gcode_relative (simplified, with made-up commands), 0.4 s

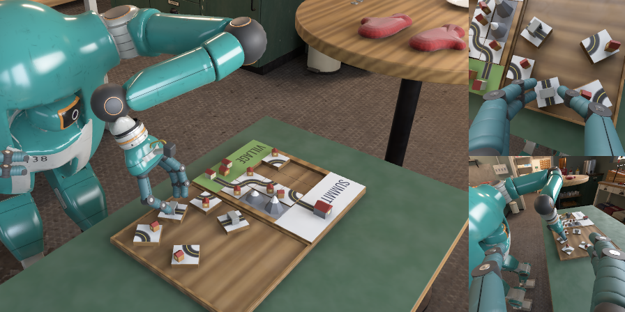R 384 -158 275, -10 94 -34, 99 9 -5, 126, tips 0 -75 146, 12 74 147, -12 74 147. L 437 120 55, 34 28 -90, 38 -91 -14, 32, tips 0 25 146, 12 -24 147, -12 -24 147. Base. Camera 1112 -282 679, -64 53 -55, 64 77 1

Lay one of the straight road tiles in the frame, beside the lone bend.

T2 G91 G1 X0.2 Y0.1 Z-9.1 A0.1 B-0.1 C-0.3 S21.4
T2 M100 (thumb) 0.0 -5.6 -1.0
T2 M100 (index) 0.0 4.3 0.3
T2 M100 (middle) 0.0 3.3 0.2
